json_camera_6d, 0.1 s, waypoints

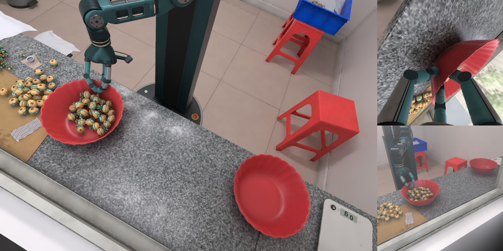R -320 -131 718, -24 90 35, -5 35 -93, 0, tips 0 -11 151, 5 3 151, -5 3 151. Camera 670, 15 -46 -88
{"arm": {"position": [-0.320, -0.131, 0.718], "rotation": [0.969, 0.243, 0.040, -0.050, 0.351, -0.935], "gripper": 0.000, "thumb": [0.000, -0.011, 0.151], "index": [0.005, 0.003, 0.151], "middle": [-0.005, 0.003, 0.151]}}

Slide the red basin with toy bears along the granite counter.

{"arm": {"position": [-0.319, -0.135, 0.711], "rotation": [0.969, 0.243, 0.042, -0.047, 0.347, -0.937], "gripper": 0.020, "thumb": [0.000, 0.009, 0.138], "index": [-0.020, -0.011, 0.129], "middle": [0.021, -0.012, 0.128]}}
